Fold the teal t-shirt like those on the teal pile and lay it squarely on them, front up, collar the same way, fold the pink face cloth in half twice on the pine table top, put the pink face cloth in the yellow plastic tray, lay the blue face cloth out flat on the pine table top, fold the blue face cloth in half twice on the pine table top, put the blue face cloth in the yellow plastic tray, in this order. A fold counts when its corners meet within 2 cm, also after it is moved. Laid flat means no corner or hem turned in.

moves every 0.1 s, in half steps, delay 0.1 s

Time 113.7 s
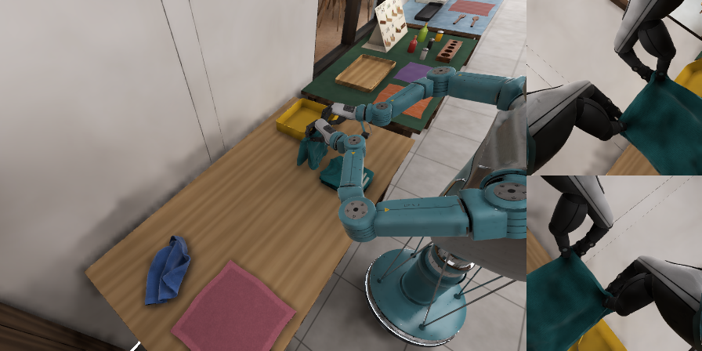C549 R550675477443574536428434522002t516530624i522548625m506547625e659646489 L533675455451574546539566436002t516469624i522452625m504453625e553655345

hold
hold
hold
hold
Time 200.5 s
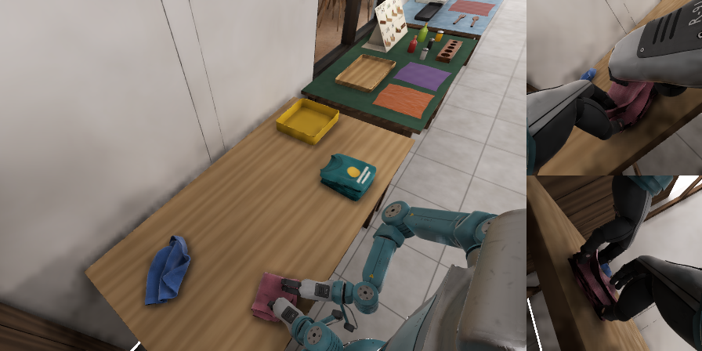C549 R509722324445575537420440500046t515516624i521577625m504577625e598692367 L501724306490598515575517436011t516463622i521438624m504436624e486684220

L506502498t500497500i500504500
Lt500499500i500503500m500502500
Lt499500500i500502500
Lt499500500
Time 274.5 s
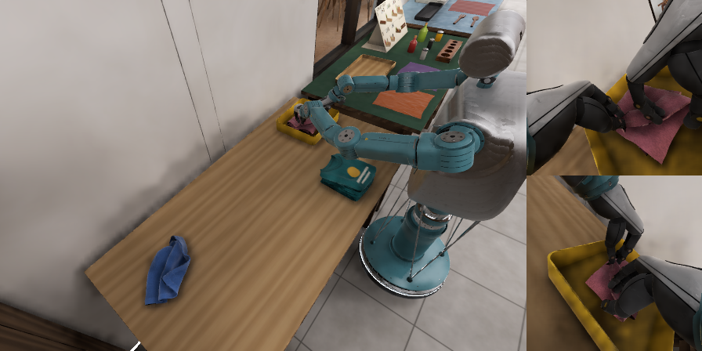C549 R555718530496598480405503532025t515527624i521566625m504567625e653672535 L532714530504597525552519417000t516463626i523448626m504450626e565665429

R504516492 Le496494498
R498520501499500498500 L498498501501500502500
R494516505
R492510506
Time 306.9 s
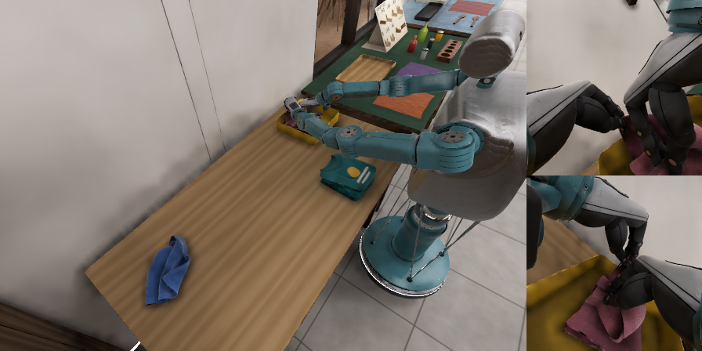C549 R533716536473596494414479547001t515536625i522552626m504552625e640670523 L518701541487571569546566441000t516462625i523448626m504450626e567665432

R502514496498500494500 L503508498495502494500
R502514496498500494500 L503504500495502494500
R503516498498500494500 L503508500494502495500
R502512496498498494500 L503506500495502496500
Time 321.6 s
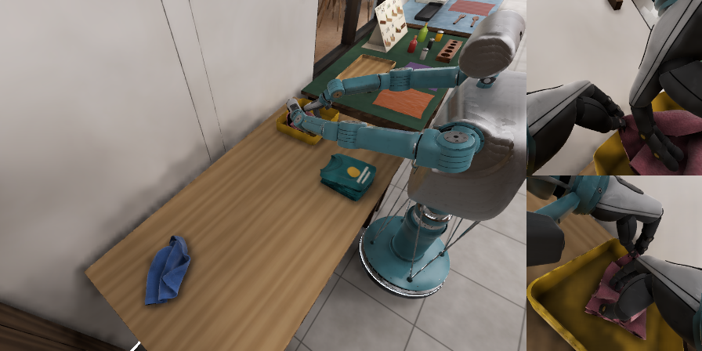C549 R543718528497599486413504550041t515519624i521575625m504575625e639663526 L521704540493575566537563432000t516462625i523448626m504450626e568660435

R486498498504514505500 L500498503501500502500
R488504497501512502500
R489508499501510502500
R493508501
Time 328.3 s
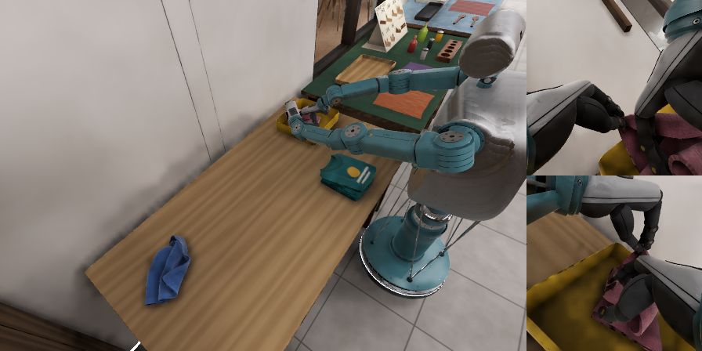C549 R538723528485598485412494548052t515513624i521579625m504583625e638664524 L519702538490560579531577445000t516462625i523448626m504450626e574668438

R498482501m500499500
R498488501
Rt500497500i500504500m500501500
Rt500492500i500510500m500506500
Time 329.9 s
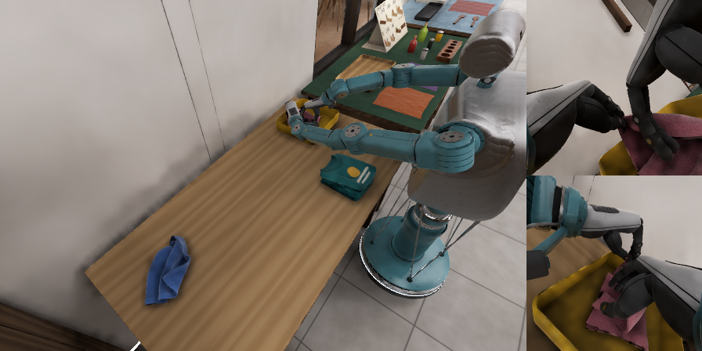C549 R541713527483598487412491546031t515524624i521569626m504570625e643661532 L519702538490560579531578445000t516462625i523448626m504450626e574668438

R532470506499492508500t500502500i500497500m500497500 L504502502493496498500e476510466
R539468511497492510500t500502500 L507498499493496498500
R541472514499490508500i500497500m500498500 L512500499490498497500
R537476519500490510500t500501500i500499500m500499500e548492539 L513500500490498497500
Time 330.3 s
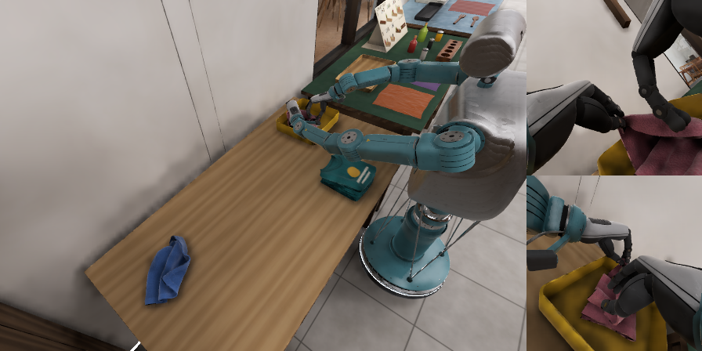C549 R549706528478596485410486541023t515527624i521565626m504565625e652661540 L520702538490564576533575442000t516462625i523448626m504450626e569670431

R537480525500490510500t500501500i500499500m500499500 L512498503489496496500
R536482530500490510500t500501500i500501500 L514498505488496494500
R537484535500488510500 L518496507488496494500
R539486538502488509500 L519500505485496494500
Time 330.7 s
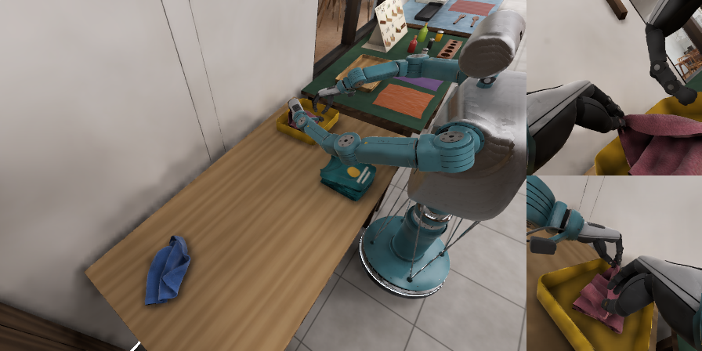C549 R556702534472595484408478534021t515528624i521564626m504564625e662659548 L523702538490570570537568437000t516462625i523448626m504450626e565669427

R539488538502490509500 L521502507482496493500
R535490536502492509500 L521502507482494493500
R528494529502494506500 L520502503484494492500
R519496521501494504500 L517502499483494491500
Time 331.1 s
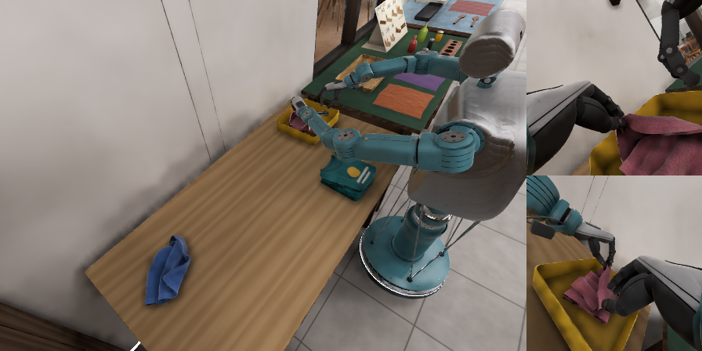C549 R564699542467593484408472527021t515528624i521564626m504564625e674659552 L528703540491579561543558431000t516462625i523448626m504450626e563665426

R510498513 L516504495480494490500
R505500509 L518506494480492490500
R504500505 L518510491479492489500e496470508
R502500503 L519512488476492488500
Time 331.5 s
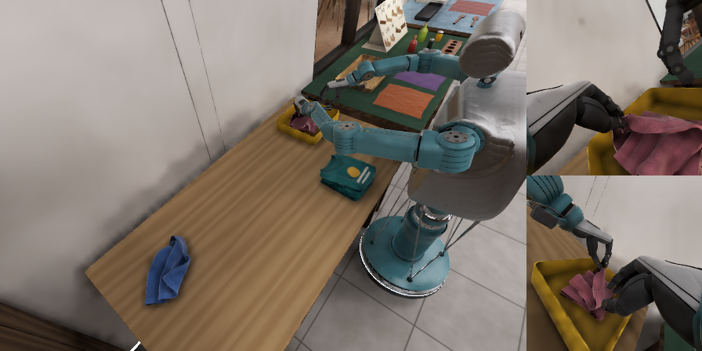C549 R566699544466592483408471525021t515528624i521564626m504564625e677658554 L531704538495587549551545426000t516462625i523448626m504450626e561657428

L520514487477494490500
L519514488480494490500
R500500500 L513516490481494489500
L508516491484494489500
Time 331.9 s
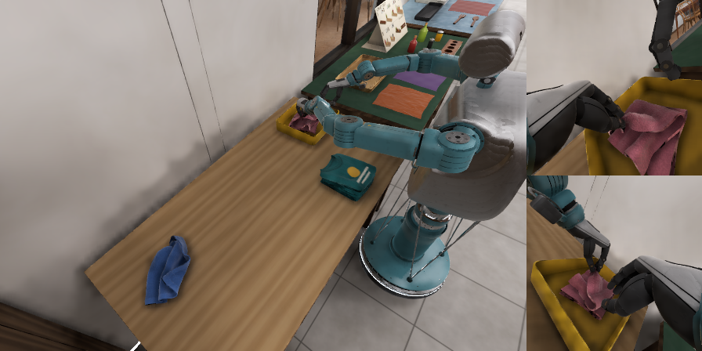C549 R566699544466592483408471525021t515528624i521564626m504564625e677658554 L535708535500594534557528423000t516462626i523448626m504450626e561652430

L505516486487494493500
L502516483487496493500
L499518483487496493500
L498518484489496493500
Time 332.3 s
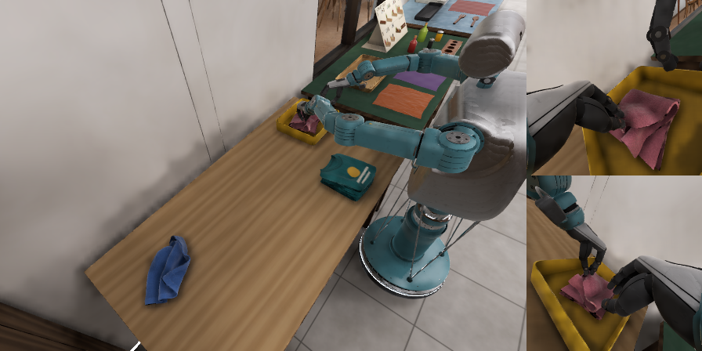C549 R566699544466592483408471525021t515528624i521564626m504564625e677658554 L536711531505597524562516423000t516462626i523448626m504450626e562651431

L497512490
hold
hold
hold
L496508501
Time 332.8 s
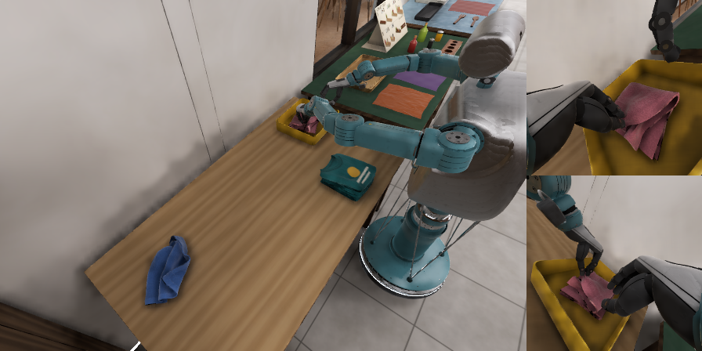C549 R566699544466592483408471525021t515528624i521564626m504564625e677658554 L536713530507597521563512423000t516462626i523448626m504450626e562652432

L493514501
L492518499
L490516500
L493510501
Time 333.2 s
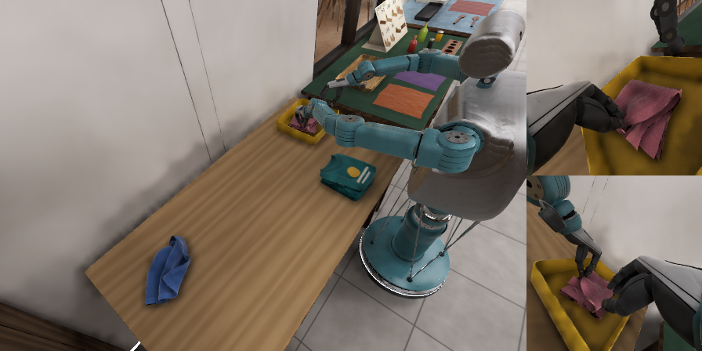C549 R566699544466592483408471525021t515528624i521564626m504564625e677658554 L535716530507598521563512423000t516462626i523448626m504450626e563654432

hold
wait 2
Lt501486495i498509497m500502498
Lt500497497i498499499m500494499
Lt500508499i499486501m500489500
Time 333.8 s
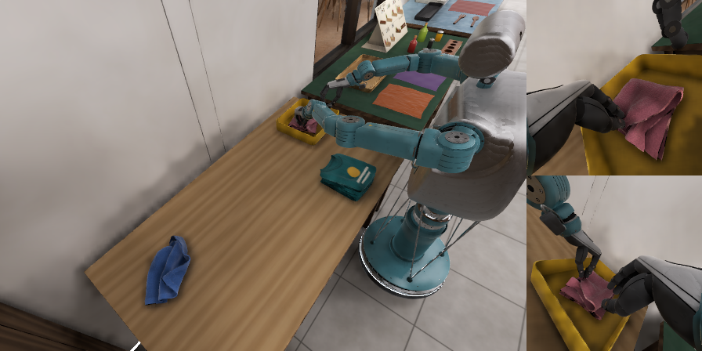C549 R566699544466592483408471525021t515528624i521564626m504564625e677658554 L534717530507597521563512423000t515463625i522448626m504450625e564655433

Lt500513499i499484500m500485500
Lt500514500i500483500m500486500
Lt500508500i500493499m500491500
Lt500502500
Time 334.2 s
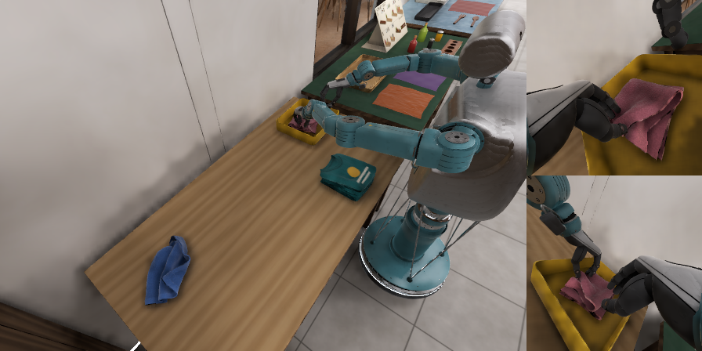C549 R566699544466592483408471525021t515528624i521564626m504564625e677658554 L534717530507597521563512423028t515475624i521431626m504434625e564655433

hold
L499498498
hold
L499496498
L500494500
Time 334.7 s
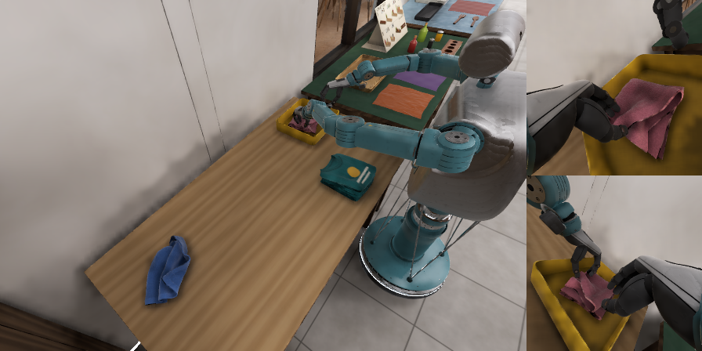C549 R566699544466592483408471525021t515528624i521564626m504564625e677658554 L534717529507597521563512423029t515475624i521431625m504431625e564654433

L500494500
L500494500
L499492498
L500488500
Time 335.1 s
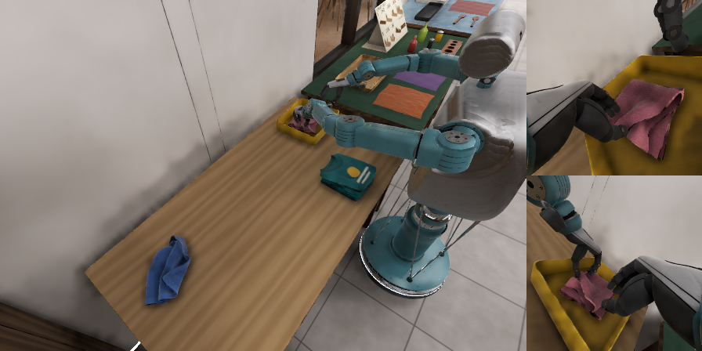C549 R566699544466592483408471525021t515528624i521564626m504564625e677658554 L534716529507598521563512423029t515475624i521431625m504431625e563654432

L502484499501502502500
L503484498502506503500
L502484496502510506500
L502486496502514509500e489484486
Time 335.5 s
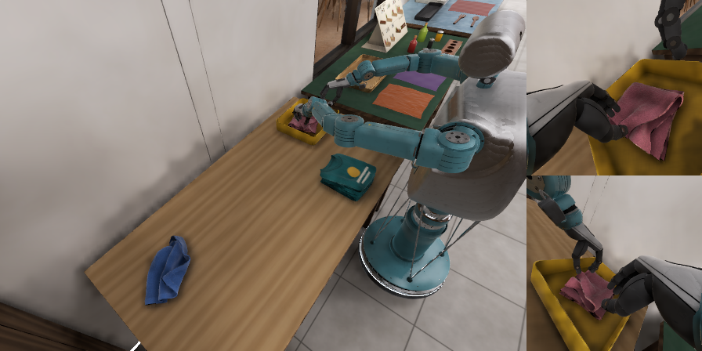C549 R566699544466592483408471525021t515528624i521564626m504564625e677658554 L534713529506597522561514422029t515475624i521431625m504431625e562652431

L504486495504520512500
L507488492505526516500
L505490491505530519500
L507494492503532520500
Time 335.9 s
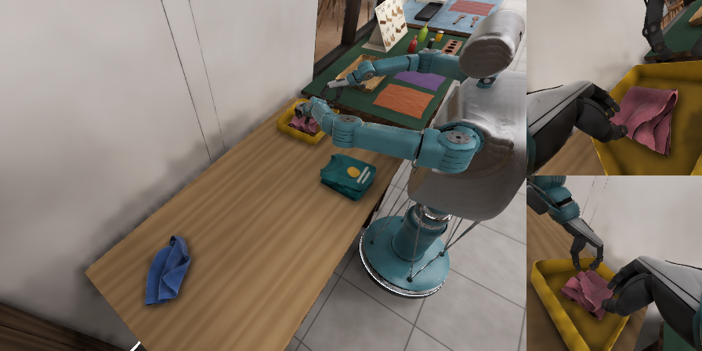C549 R566699545466592483408471525021t515528624i521564626m504564625e677658554 L535710528500597524548521415029t515475624i521431625m504431625e559650427

L507496492503532520500
L508498494502530519500
L508500494502530519500
L508502494500530520500
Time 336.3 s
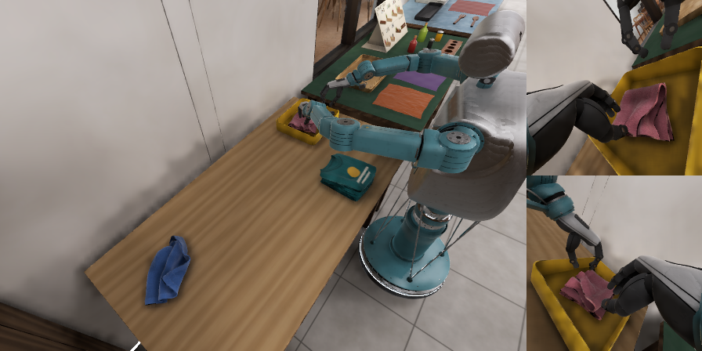C549 R566699544466592483408471525021t515528624i521564626m504564625e677658554 L536709527492596527524528407029t515475624i521431625m504431625e557649423

L508502494500528520500
L511502494500528520500
L511502494497530520500
L508502494496530521500
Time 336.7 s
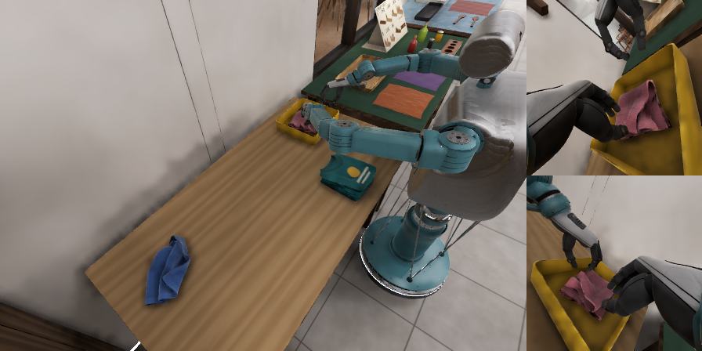C549 R566699544466592483408471525021t515528624i521564626m504564625e677658554 L537709525484594530499531405029t515475624i521431625m504431625e555650421

L508506494496530521500
L508506494496530524500
L506506495496524518500
L504502499499512508500
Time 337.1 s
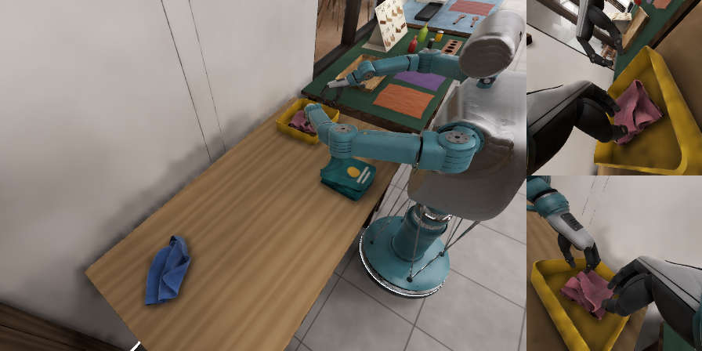C549 R566699544466592483408471525021t515528624i521564626m504564625e677658554 L539710524476592532474526407029t515475624i521431625m504431625e555653419

hold
hold
hold
L503508508500502497500
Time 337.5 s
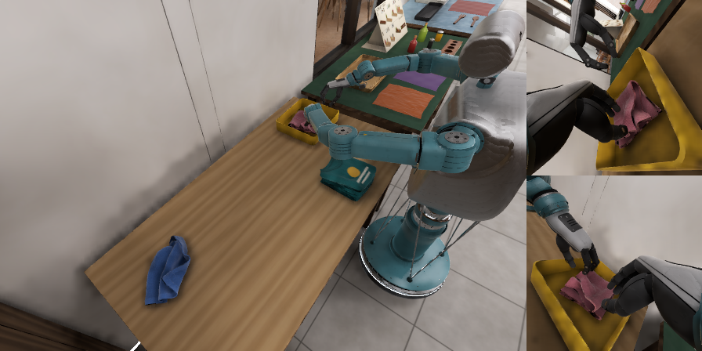C549 R566699544466592483408471525021t515528624i521564626m504564625e677658554 L539710524474591533468524408029t515475624i521431625m504431625e556654419

L507516515501502494500
L509518518502502493500
L509516515502500493500
L506516511502500496500
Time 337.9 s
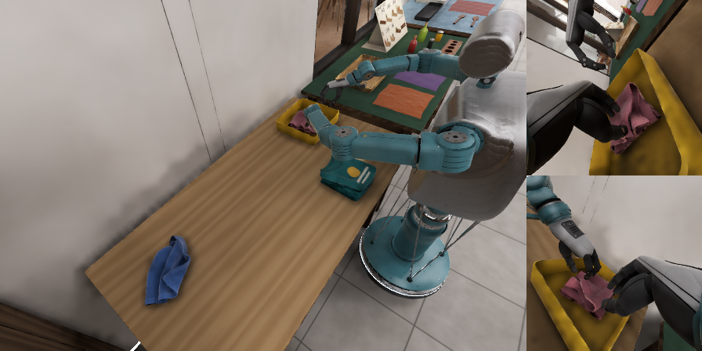C549 R566699545466592483408471525021t515528624i521564626m504564625e677658554 L541713527478591534467526409029t515475624i521431625m504431625e558658422

L505516506
L504516505
L504514502
L504512499
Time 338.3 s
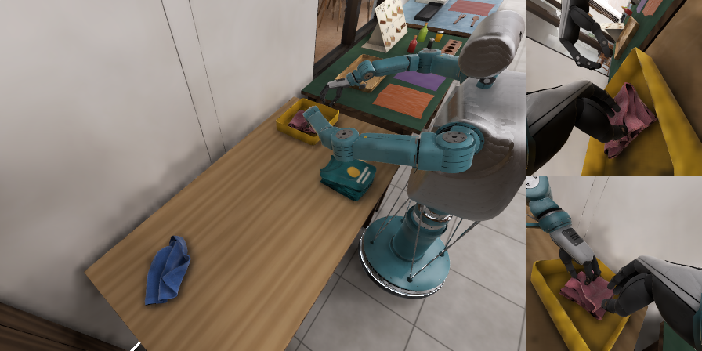C549 R566699544466592483408471525021t515528624i521564626m504564625e677658554 L542716529479591535468527409029t515475624i521431625m504431625e560661424

L506512498
L506512498
L508512497
L508510497
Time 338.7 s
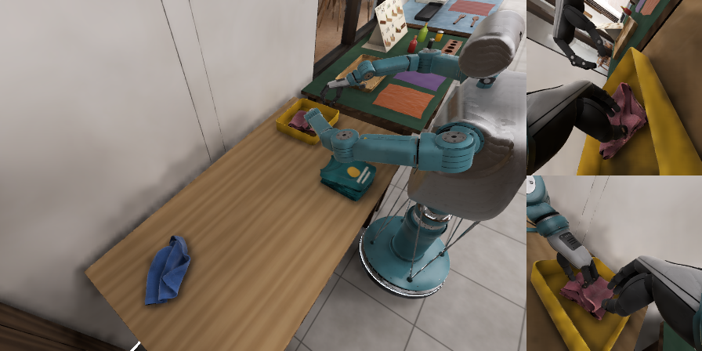C549 R566699544466592483408471525021t515528624i521564626m504564625e677658554 L543719528479591535468527409029t515475624i521431625m504431625e560663424

L506510498
L506508498
L506508498
L503508498
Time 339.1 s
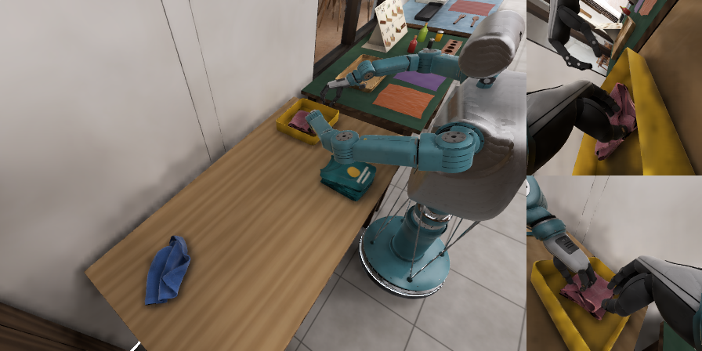C549 R566699544466592483408471525021t515528624i521564626m504564625e677658554 L545721528479591535468527409029t515475624i521431625m504431625e560663423

L502508499
hold
hold
hold
L499488498e494484499
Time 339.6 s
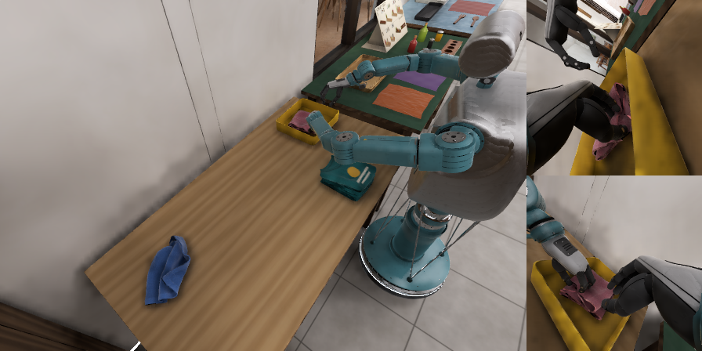C549 R566699544466592483408471525021t515528624i521564626m504564625e677658554 L545722527479591535468527409029t515475624i521431625m504431625e561664423

L499474498e490476497
L496468498e489476493
L496474498e491482495
L492476499e492486496
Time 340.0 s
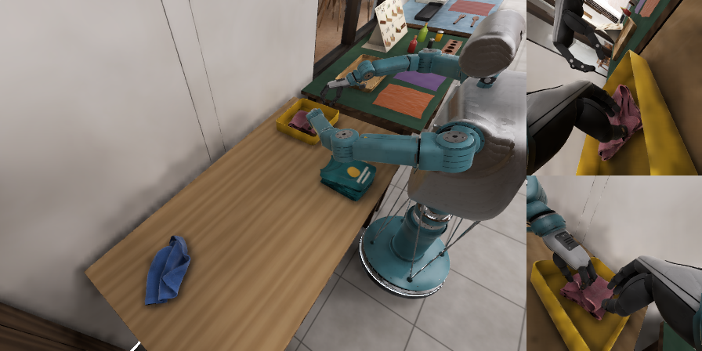C549 R566699544466592483408471525021t515528624i521564626m504564625e677658554 L545718527479591535468527409029t515475624i521431625m504431625e559660422

L489478499e495490496
L482480496e496492498
L476484496
L469488496498500501500
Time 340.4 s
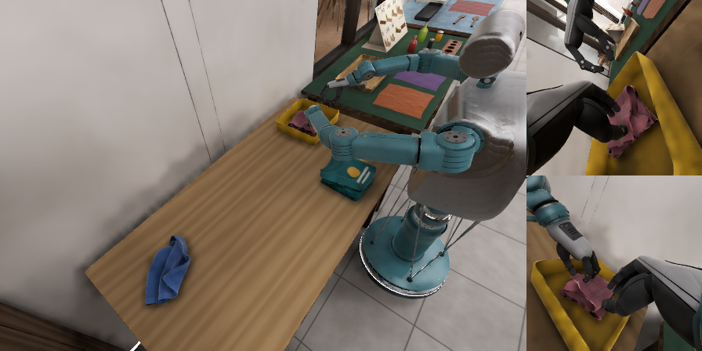C549 R566699544466592483408471525021t515528624i521564626m504564625e677658554 L542713527479591535468527409029t515475624i521431625m504431625e558658421

L468492497
L480494497497500500500
hold
hold
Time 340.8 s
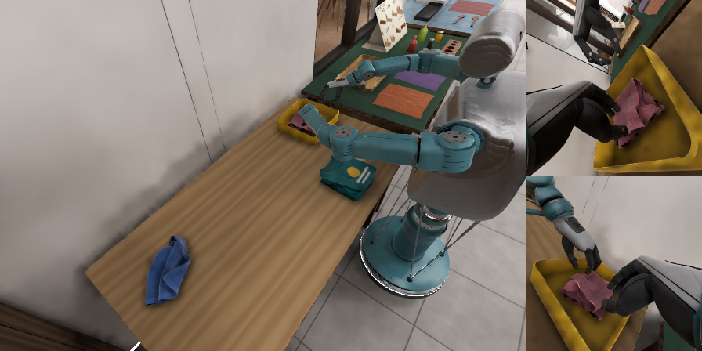C549 R566699545466592483408471525021t515528624i521564626m504564625e677658554 L536711526479592534468526409029t515475624i521431625m504431625e558658422

hold
L494512499496502501500t500497500i500503500m500502500
L490524497490504503500i500502500m500501500
L492528499490504503500t501493499i500504499m500502500
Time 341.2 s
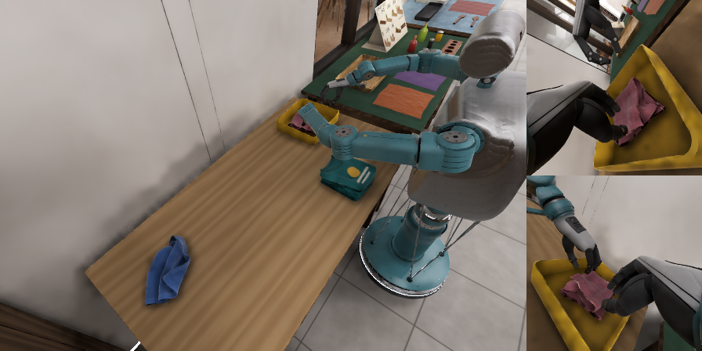C549 R566699544466592483408471525021t515528624i521564626m504564625e677658554 L536711526479592532467524409028t515475624i521432625m504432625e559658423

L493524498494502502500t500499500i500501500m500499500
L496522498t500497500i500503500m500501500
L499522498498500501500t499502500i500500501m500501500
L500520500t500498500i500501500
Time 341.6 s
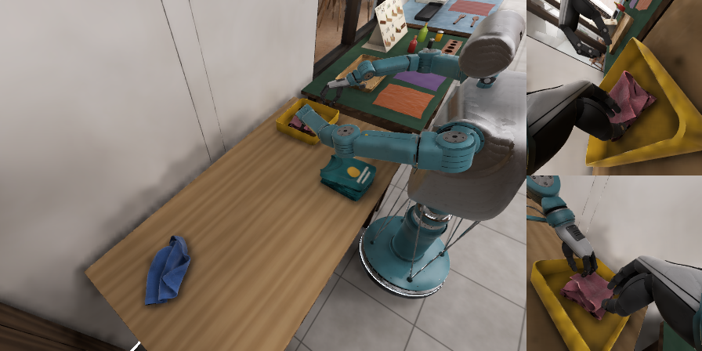C549 R566699544466592483408471525021t515528624i521564626m504564625e677658554 L534717525478593528465519408022t515471624i521435625m504432625e562660427

L497518500t500502500i500499500m500501500
L500514500
L500510500
L501504502
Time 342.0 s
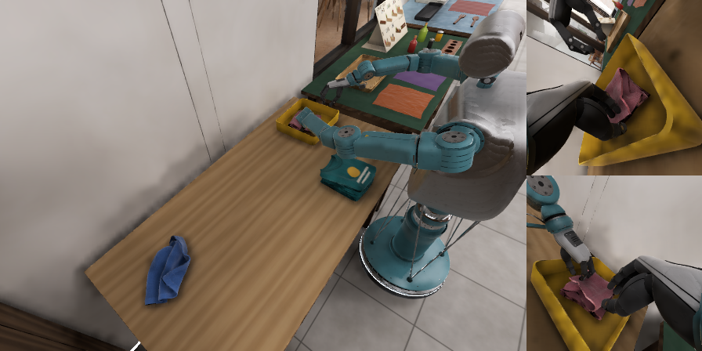C549 R566699544466592483408471525021t515528624i521564626m504564625e677658554 L534721525478594528465519408022t515471624i521435625m504434625e563663428

L502502503
L504502505
L506502505
L509500508
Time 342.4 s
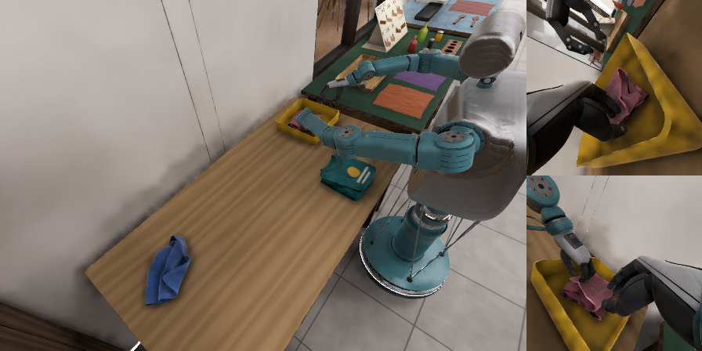C549 R566699544466592483408471525021t515528624i521564626m504564625e677658554 L535722526478594528465519408023t515472624i521435625m504434625e564663429

L509500508
hold
L502500503
L501500502
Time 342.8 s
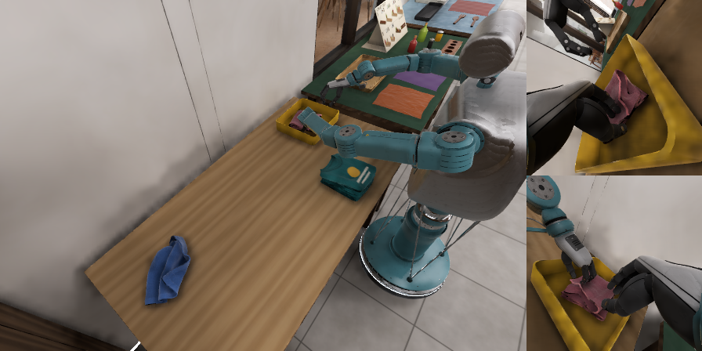C549 R566699545466592483408471525021t515528624i521564626m504564625e677658554 L536722527478594528465519408023t515472624i521435625m504434625e565663430

hold
hold
L500500500506502495500t500498500i500502500m500502500
L500500500513502490500t500496500i500505500m500504500
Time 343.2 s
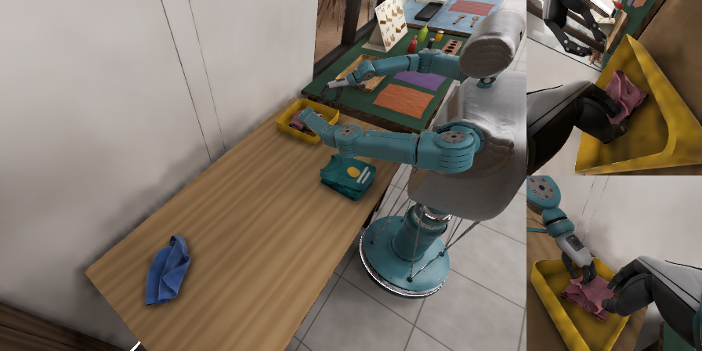C549 R566699544466592483408471525021t515528624i521564626m504564625e677658554 L536722527478593528465519408023t515472624i521435625m504434625e565663430

L501502502511502491500t500496500m500504500
L501500502508502494500t500496500i500505500m500504500
L504500505t500496500i500505500m500504500
L504500505i500505500m500504500
